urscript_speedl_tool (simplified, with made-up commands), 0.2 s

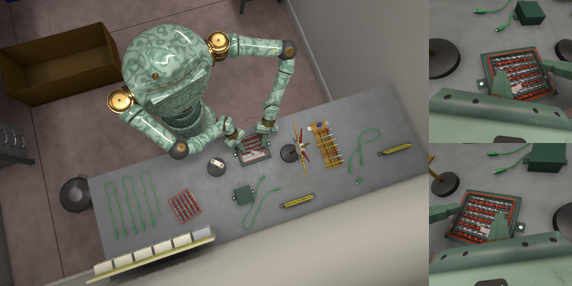R 167 1413 235, 50 68 -53, -73 0 -68, 0. L 279 1413 273, -8 68 -73, -99 1 12, 0. Base. Camera 1463, 1 98 19, 100 -1 0

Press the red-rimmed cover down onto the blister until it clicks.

right: speedl(in_tool([-0.004, -0.002, 0.002, 0.03, 0.06, -0.03]), a=5)
right: rq_move(255)
left: speedl(in_tool([-0.005, 0.004, 0.006, 0.00, 0.00, 0.00]), a=5)
left: rq_move(255)
set_base([0.000, 0.000, 0.00])
